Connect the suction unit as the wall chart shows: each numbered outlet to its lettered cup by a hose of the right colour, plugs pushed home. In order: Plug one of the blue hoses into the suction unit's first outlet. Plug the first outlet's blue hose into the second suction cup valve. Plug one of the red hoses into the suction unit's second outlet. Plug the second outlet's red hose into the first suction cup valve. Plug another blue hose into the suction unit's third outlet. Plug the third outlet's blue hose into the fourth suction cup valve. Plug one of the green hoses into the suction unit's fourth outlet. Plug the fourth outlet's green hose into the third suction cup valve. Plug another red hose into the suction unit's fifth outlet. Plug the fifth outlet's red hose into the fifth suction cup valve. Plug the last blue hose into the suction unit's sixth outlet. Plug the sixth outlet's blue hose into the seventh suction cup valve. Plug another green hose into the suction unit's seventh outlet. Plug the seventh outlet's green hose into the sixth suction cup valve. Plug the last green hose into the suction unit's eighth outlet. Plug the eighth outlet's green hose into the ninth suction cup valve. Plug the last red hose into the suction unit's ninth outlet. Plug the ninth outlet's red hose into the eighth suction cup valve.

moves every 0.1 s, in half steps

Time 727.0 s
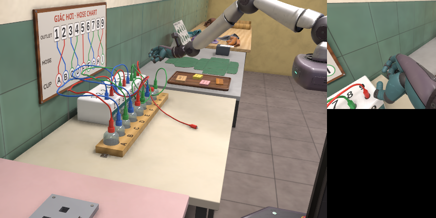C521 R490594683419558489468473591014t518527607i517568608m506544574r490540567l479539559e594516627

R584438499527448498500
R596450483526446496500e579446543
R611466463523444493500
R620478447519444492500
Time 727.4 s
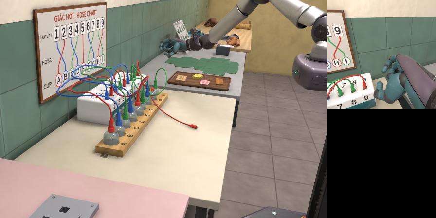C521 R507586680427563474441461571014t518527607i517568608m506544574r490540567l479539559e608506635

R624492433516444489500
R621504420515444487500
R608518405514444485500
R592532392513444484500
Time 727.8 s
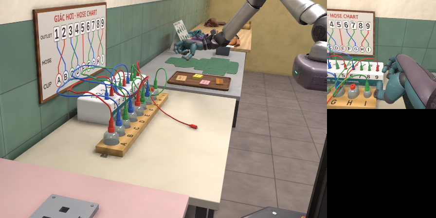C521 R527587664443571459419461544014t518527607i517568608m506544574r490540567l479539559e616496635

R570548379510444481500
R551562372510444478500
R530574363509446477500e458510478
R515580361507446478500
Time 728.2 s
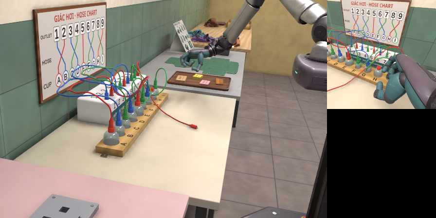C521 R536599642468580449405470514014t518527607i517568608m506544574r490540567l479539559e612494632

R504580360507448478500
R498576362507446478500
R497570368510446478500
R497562374511446482500
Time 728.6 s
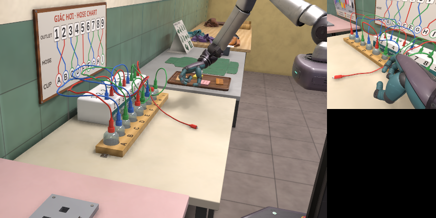C521 R537612618496584447403483481014t518527607i517568608m506544574r490540567l479539559e600499625

R497554379513446484500e433526444
R499548382512446487500
R500542389514448488500
R501538397512452490500
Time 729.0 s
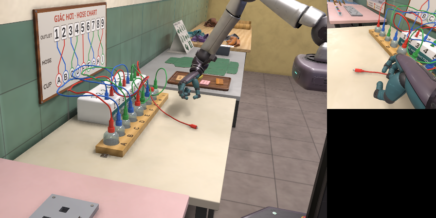C521 R537620600516587454412492454014t518527607i517568608m506544574r490540567l479539559e589503615

R503534408512458492500
R503532421509464495500
R505526441507474496500
R503518458505482496500
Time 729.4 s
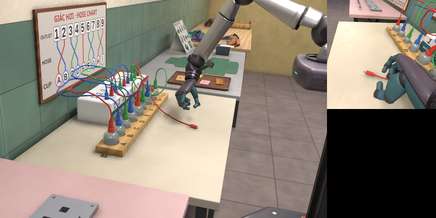C521 R538627585530589465425499434014t518527607i517568608m506544574r490540567l479539559e581506605

R503510473503490497500
R502504487
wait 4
R500498500
hold
hold
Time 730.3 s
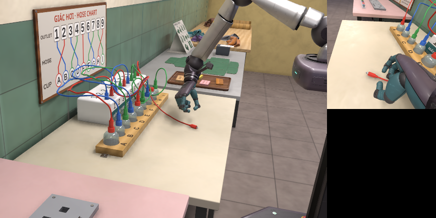C521 R538628583532589467427501431014t518527607i517568608m506544574r490540567l479539559e580507602

R500500500
hold
hold
hold
R504510486e500508506
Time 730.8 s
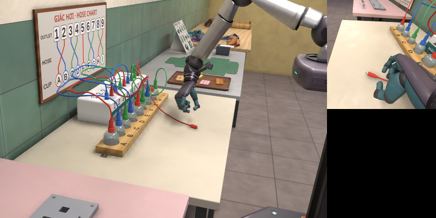C521 R538628583532589467427501431014t518527607i517568608m506544574r490540567l479539559e580508602

R505524472498500501500
R509544455
R510556447
R510556457
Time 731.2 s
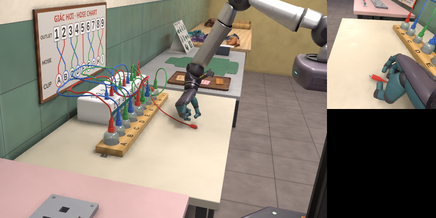C521 R539634577531589467427500431014t518527607i517568608m506544574r490540567l479539559e578512602

R508548475501502502500
R503536492
R502530499
R500520500
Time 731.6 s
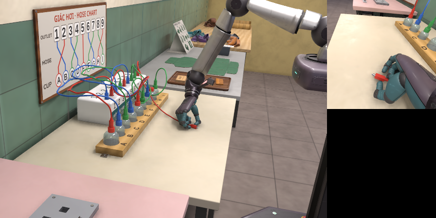C521 R539642573531589467427500432014t518527606i517568608m506544574r490540567l479539559e576518602

R503514500
Rt499505500i500495500
hold
hold
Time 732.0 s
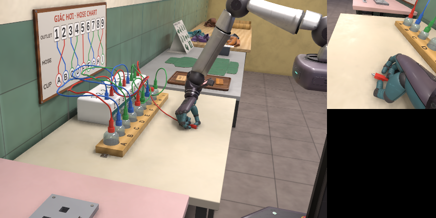C521 R539643573530589467427499432009t519530606i518564607m506544574r490540567l479539559e576518602

Ri500496501
Ri500496501
Rt499502501
Rt499503501i500496501
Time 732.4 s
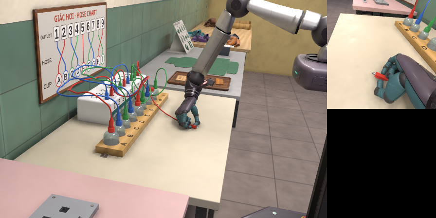C521 R539643573530589467427499432006t519531606i518561607m506544574r490540567l479539559e576518602

Rt499503501i500496501
Rt499499500i500500501
Rt499506497i501495497m500500499r500500498l500500499
Rt500513493i502489493m500500497r500500497l500500497
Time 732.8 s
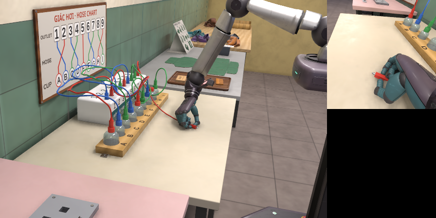C521 R539643573530589467427499432004t519533605i519559606m506544574r490541566l479539559e576519602

Rt501518491i503485491
Ri503486493m500500497r500500497l501501497
Rt501517493i503486494m500500497r500500497l501501498
Rm500500497l501501498
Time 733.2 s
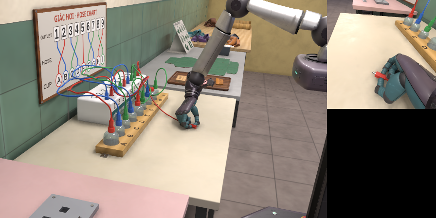C521 R539643574530589467427500432001t519535605i519558605m506544569r490540562l479540555e576519602

Rm500500497r500500497l500500498
R503504500t501516491i503485492m500500497l500500498
R504494499
R504480499m500500497r500501497l500501498
